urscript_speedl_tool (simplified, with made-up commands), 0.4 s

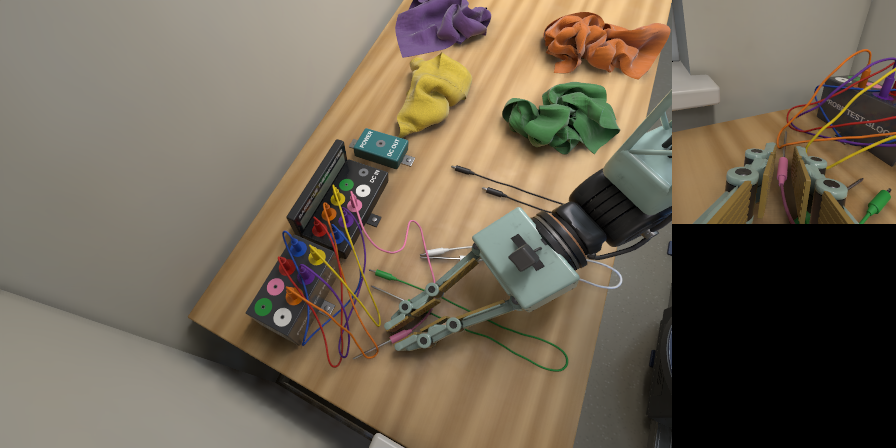R 24 591 128, -84 41 -36, -40 0 92, 20. Base. Camera 615, -13 87 48, 99 14 0

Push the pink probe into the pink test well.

speedl(in_tool([0.000, 0.000, 0.000, 0.00, 0.00, 0.00]), a=5)
rq_move(255)
set_base([0.000, 0.000, 0.000])
